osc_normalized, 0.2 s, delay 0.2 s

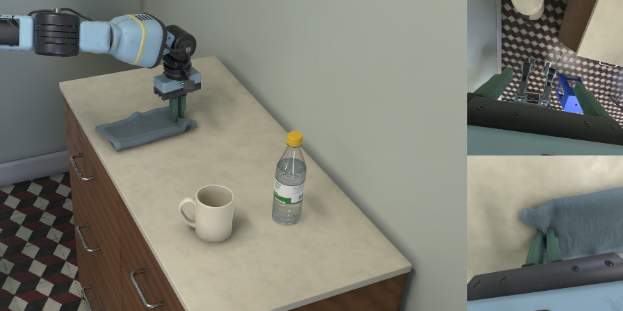R 606 -453 19, 1 0 -100, -98 -18 -1, 8. L 365 -1 277, 0 0 -100, 0 -100 0, 110. Camera -37 -2034 1068, 38 73 -56, 90 -43 5

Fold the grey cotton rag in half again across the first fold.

[-0.096, -0.014, 0.128, 0.000, 0.000, 0.000, 0.90, 0.000, 0.000, 0.000, 0.000, 0.000, 0.000, -1.00]
